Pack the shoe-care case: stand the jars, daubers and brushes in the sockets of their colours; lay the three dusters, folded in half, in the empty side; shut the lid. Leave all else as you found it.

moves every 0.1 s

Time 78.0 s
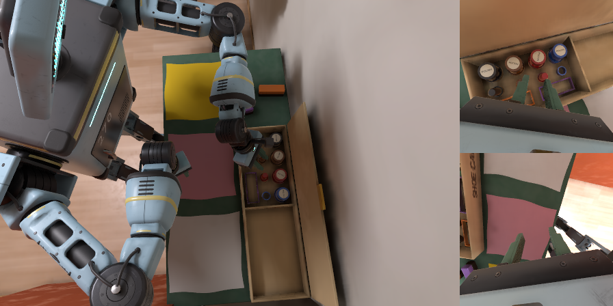C574 R452726290504600492413500451050e445646221 L523735307550584478460500408030e491677393

L490490540500497501500e500493538
L490496546500495501500e497496541
L490500550500494502503e494498544
L491501551501494502500e491497545
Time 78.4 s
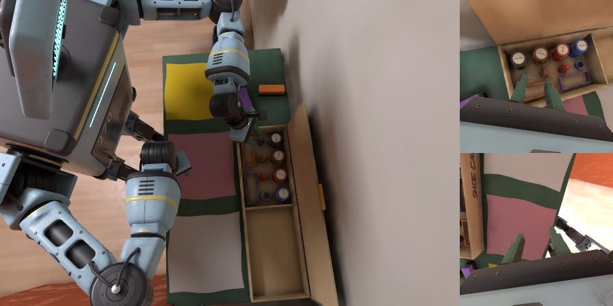C574 R452726290504600492413500451050e445646221 L518734327550585482467499406033e489675411

L491502551501495502500e488497544
L491501551501495502500e485496545
L490501551500494502500e482496544
L490501551500494502500e479496543
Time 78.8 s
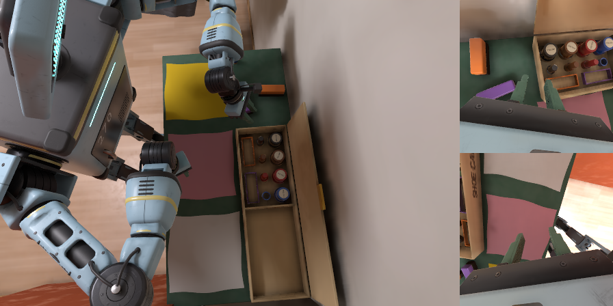C574 R452726290504600492413500451050e444646221 L514734349549586486475499403033e483673430

L490501551501494501504e476495542
L491501551501494501500e473494541
L491501550501495502505e470493540
R500501500 L490502551501495502500e467492539
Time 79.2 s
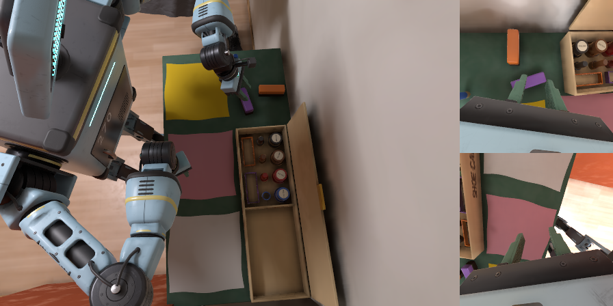C574 R452726290504600492413500451050e444646221 L510734372548587491482499402038e471671449

L491501551500494501500
L491500550500494502500
L491500550501495502500
L490501550501495501500
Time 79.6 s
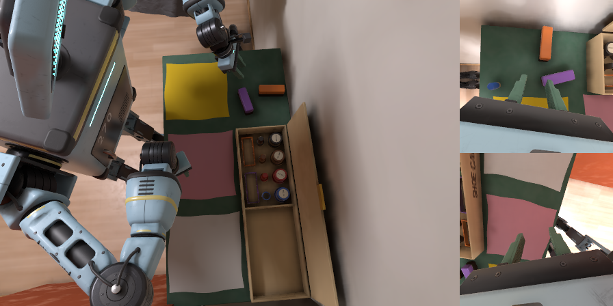C574 R452726290504600492413500451050e444646221 L506735394547588495491500400038e454667464

L490502550500494501503
L491504546500495502500
L492507541501496502500
L493513532
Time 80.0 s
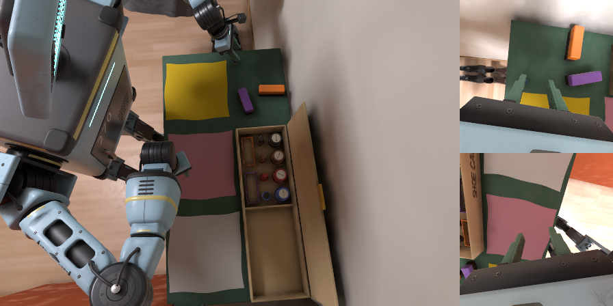C574 R452726290504600492413500451050e444646221 L502737413545589499497500400041e436663473

L495516522500499500500
L497514514
L498510508
L499505503
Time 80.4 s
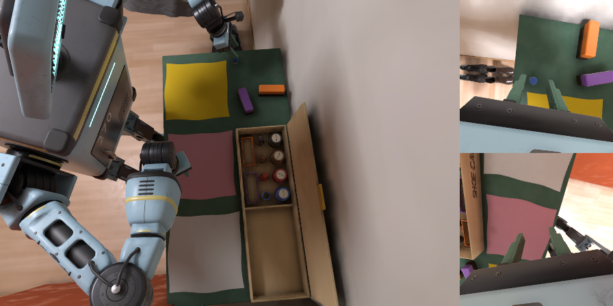C574 R452726290504600492413500451050e444646221 L500742419546589499498500400041e432662474

hold
hold
L500502501
L500505501500500500497
L499509501
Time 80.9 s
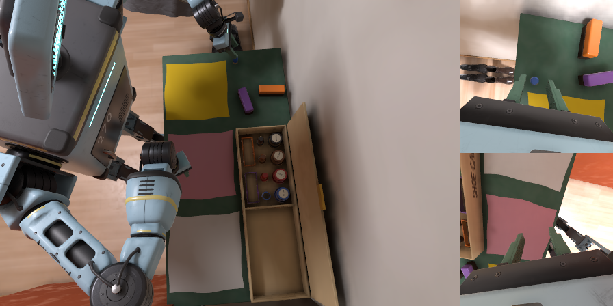C574 R452726290504600492413500451050e445646221 L500744419545589499498500400040e432662474

L499512501500499500496
L499515501
L499516501
L499515501
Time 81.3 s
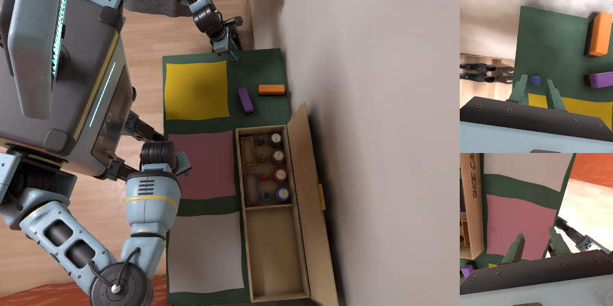C574 R452726290504600492413500451050e445646221 L500750420546589500499500400036e434664474

L499514500
L500510500
L500506500
hold
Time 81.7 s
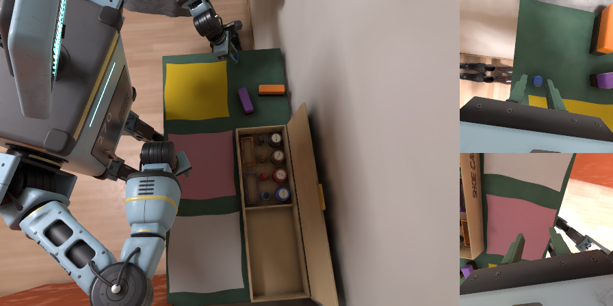C574 R452726290504600492413500451050e445646221 L500754420546589500499500400036e436665473

L500501500
hold
hold
L500500500500500500472
hold
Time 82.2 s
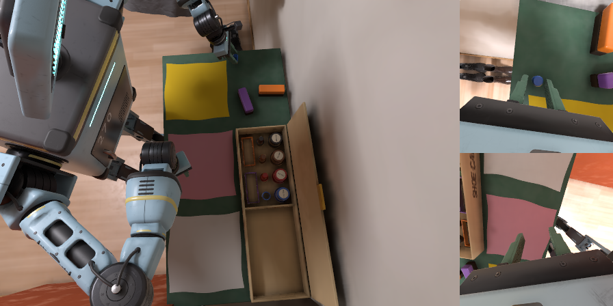C574 R452726290504600492413500451050e445646221 L500754420546589500499500400027e436665473

hold
hold
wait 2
L501496499
L501491498
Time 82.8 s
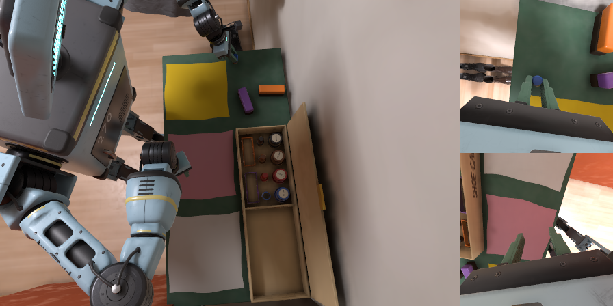C574 R452726290504600492413500451050e445646221 L500754419546589500499500400018e436665473

L502484496
L504478493500501500500
L505474488
L506473482500502500500
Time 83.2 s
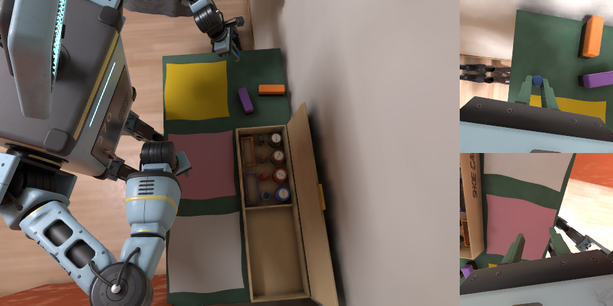C574 R452726290504600492413500451050e445646221 L501745416546589499498500400018e435663473

L508478472500503500500
L509484463500504500500
L511489455500505500500e539506482
L512492450500506500500e545505476
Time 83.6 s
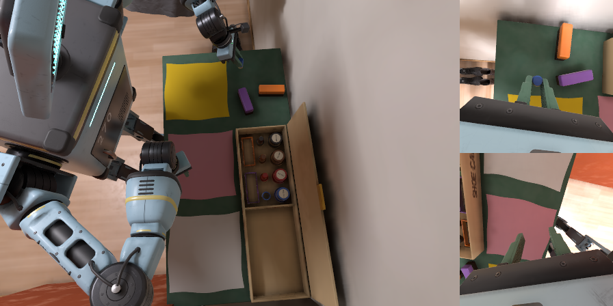C574 R452726290504600492413500451050e445646221 L505737401545589496492499400018e447666468

L512494449500507500500
L510496448500507500500
L511495448500507500500
L511494448500507500500e539504463
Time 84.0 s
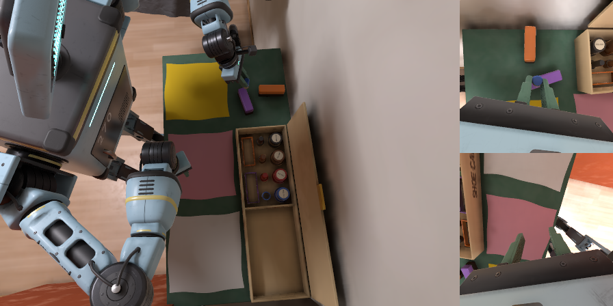C574 R452726290504600492413500451050e445646221 L510735378544589492482500402018e466669455

L511494447500507500500e537501460
L511495448500507500500
L511496448499507500500
L510498448499507499500
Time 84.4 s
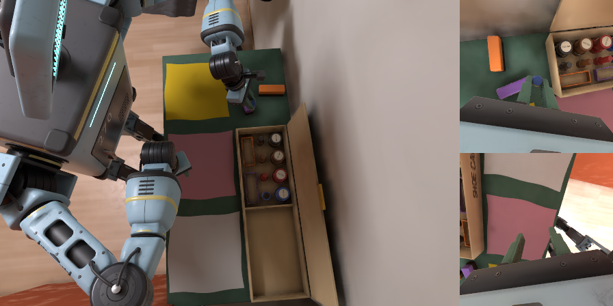C574 R452726290504600492413500451050e445646221 L515733355543589487472500404018e480670437

L508500448500507499500e522502456
L508500448500507500500e520501454
Re500497500 L508500448500507500500e516502455
L508501449500507500500e512503455
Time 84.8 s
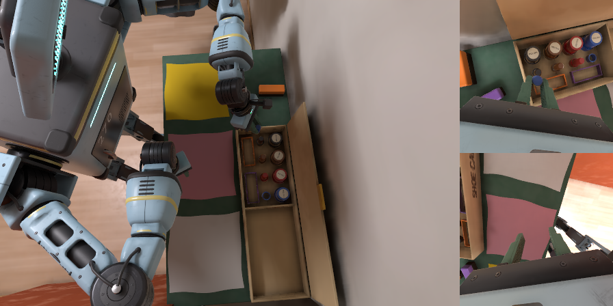C574 R452726290504600492413500451050e445645221 L519733329541589482461500408018e490671412

L508500448499507499500e509502454
L508501448499507499500
L508501448500507500500
L508500448500507500500
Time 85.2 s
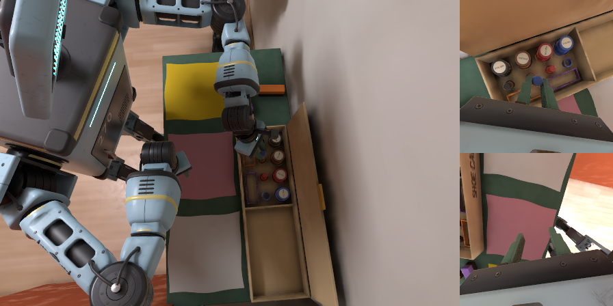C574 R452726290504600492413500451050e445646221 L522733309539589478452500412018e491673396

L507501448500507499500
L508502450499507499500e495501453
L507504456499506500500
L506508465500505499500
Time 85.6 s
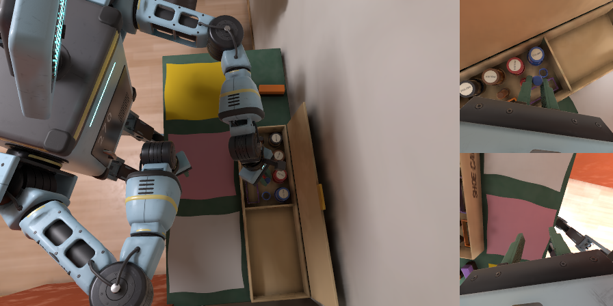C574 R452726290504600492413500451050e445645221 L525734288537589474444499417018e489674376

L504516477500503499500
L504521487
L503522495499501500500
L502520498
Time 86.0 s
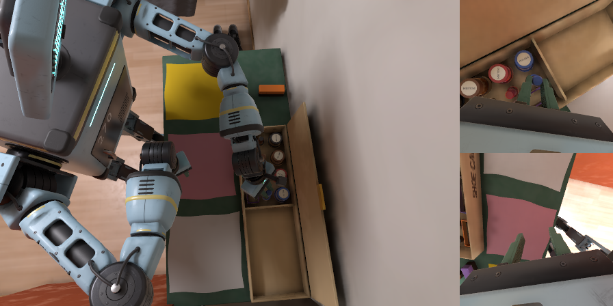C574 R452726290504600492413500451050e445645221 L527742280536589473441499419018e486679368

L502514499
L500509500
L500504500
hold
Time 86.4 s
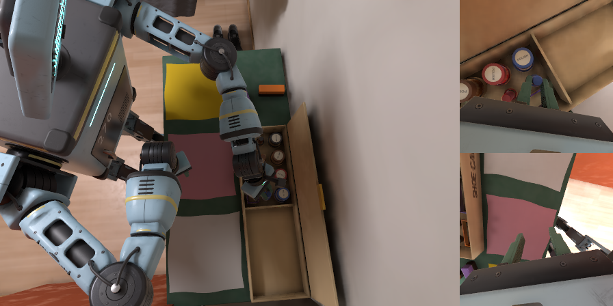C574 R452726290504600492413500451050e445645221 L527746280536589473441499419018e485681367

hold
L500502501
L500503500501500500500
L500505500
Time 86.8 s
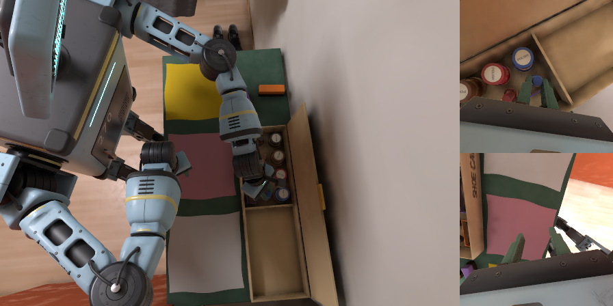C574 R452726290504600492413500451050e445645221 L527747280536589473441500419018e485682367

L500506500501499500500
L500507500
L500507500
L500507500
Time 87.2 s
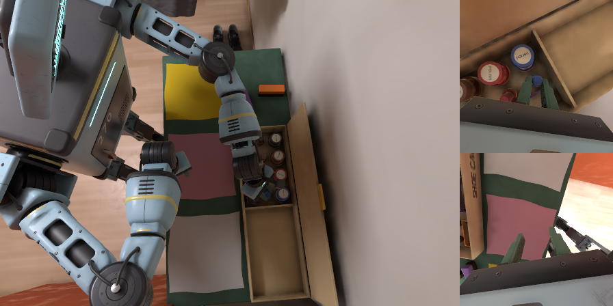C574 R452726290504600492413500451050e445645221 L527751280537589474442500419018e484683366

L500507500e500500499
L500505500
L500503500
hold
hold
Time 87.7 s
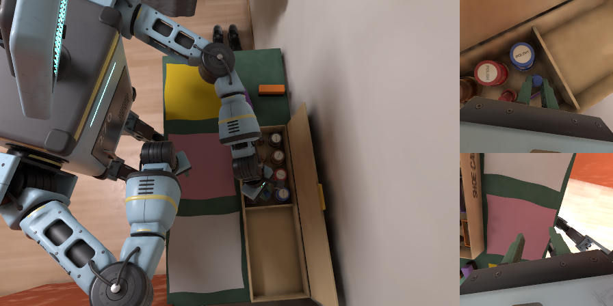C574 R452726290504600492413500451050e445646221 L527752280537589474442501419018e484683365

L500501500500500500511
hold
hold
hold
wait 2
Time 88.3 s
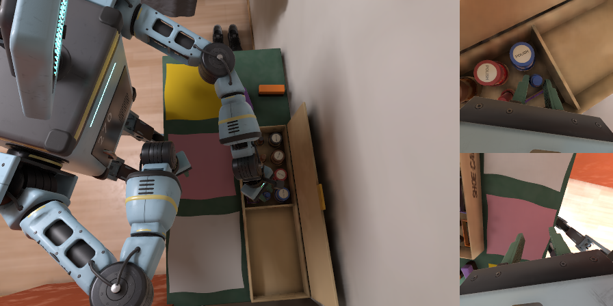C574 R452726290504600492413500451050e445646221 L527753280537589474442501419029e484684365

L500497500
L500492500
L500486501
L500481502
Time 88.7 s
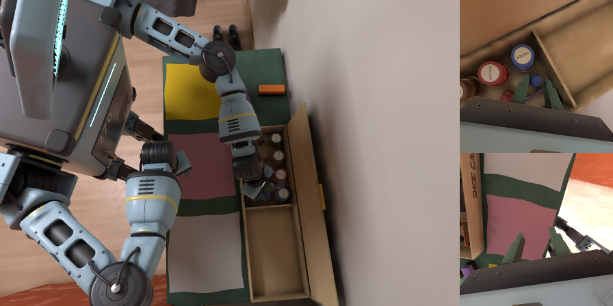C574 R452726290504600492413500451050e445646221 L527749280537589474442500419029e484682366

L498477507500501500500
L497474513
L497475522500499501500
L497478529500498501504e510485531
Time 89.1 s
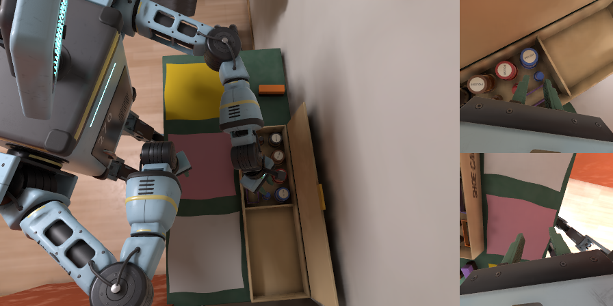C574 R452726290504600492413500451050e445646221 L526738286537589474442500419029e488677374

L498485537500496502500e509487536
L501491544501493503503e507492539
L503499550501490504500e504497541
L505500553501489504504e502497542
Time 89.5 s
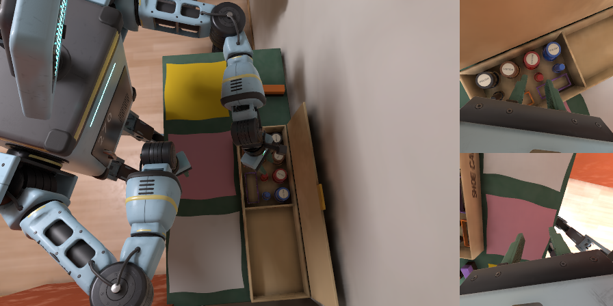C574 R452726290504600492413500451050e445646221 L526734304536591478450499413036e491673391

L505501554502489504500e499497542
L505502554502488504503e497498540
L505501554501488504500e495497540
L505501553501489504504e493497540
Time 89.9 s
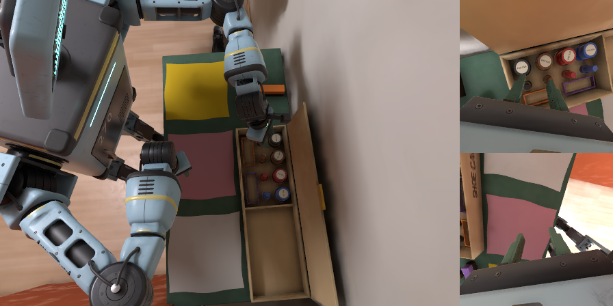C574 R452726290504600492413500451050e445646221 L528734328534593485466498406043e490672409

L505501553502489504500e491497538
L505501554502488503503e489496537
L505501553501489503500e487496536
L505501553501489504504e486496534
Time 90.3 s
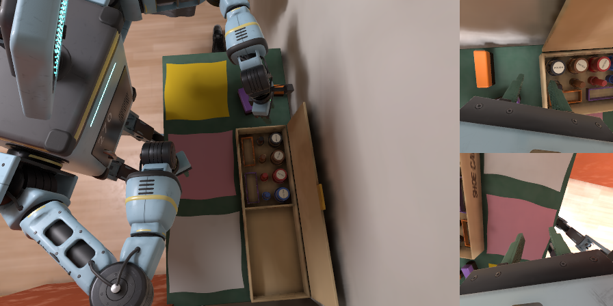C574 R452726290504600492413500451050e445646221 L530734351532595493482498402050e486670426

L504501553502489504500
L504502552502489504500
L505506546501490503500
L507510539501493502500
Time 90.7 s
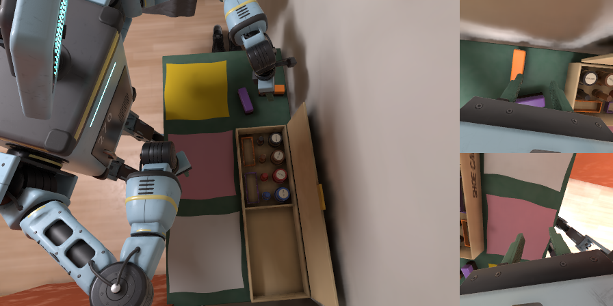C574 R452726290504600492413500451050e445646221 L532736373527596499498499400054e479669439

L508515530501496502500
L508518520
L506516512
L504510507e499500501
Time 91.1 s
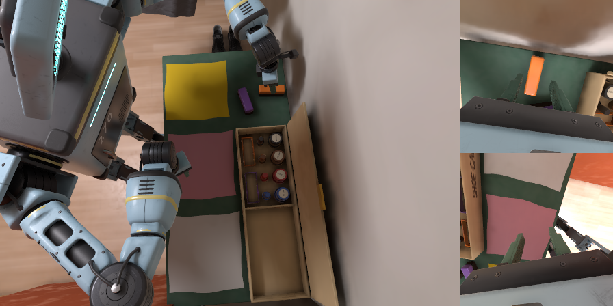C574 R452726290504600492413500451050e445646221 L535742383525597501502500400054e476672442

L502505503
hold
hold
L500500500
hold
